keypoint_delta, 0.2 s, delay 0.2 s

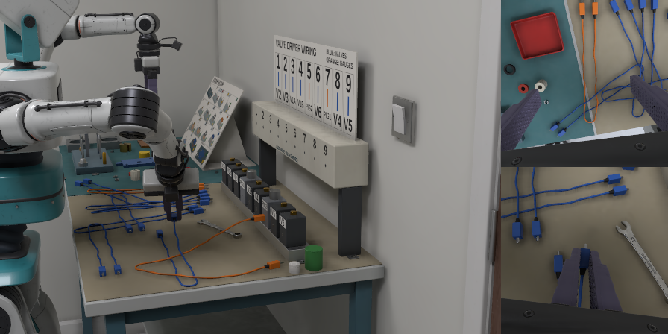R -201 568 1789, -5 77 64, 100 -1 8, 13. L -303 380 2223, 0 100 0, 21 0 -98, 128. Base. Camera 626, 0 24 97, 100 2 0

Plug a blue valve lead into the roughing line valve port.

R485451500554500504527500492 L500499500
